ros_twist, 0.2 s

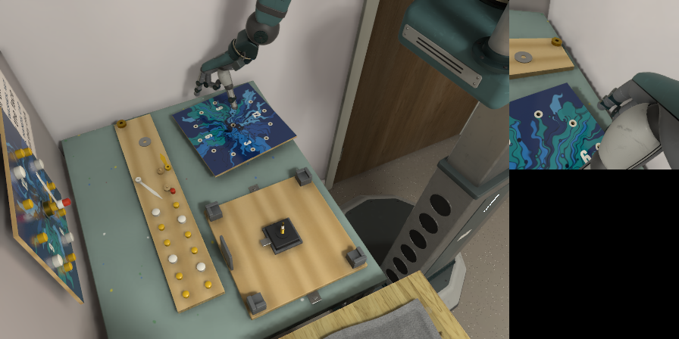R 411 477 76, -20 22 -96, 88 47 -8, 72, tips 15 -12 123, 15 106 124, 6 43 74. Base. Camera -324 813 840, 51 -31 -80, -53 -85 -1

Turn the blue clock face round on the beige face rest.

twist: {linear: {x: 0.042, y: 0.060, z: -0.072}, angular: {x: 0.00, y: 0.05, z: -0.02}}
gripper: {position: 0.071}
thumb: {thumb_x: 0.000, thumb_y: 0.000, thumb_z: 0.000}
index: {index_x: 0.000, index_y: 0.000, index_z: 0.000}
middle: {middle_x: 0.000, middle_y: 0.000, middle_z: 0.000}
cmd_vel: {linear: {x: 0.000, y: 0.000}, angular: {z: 0.00}}
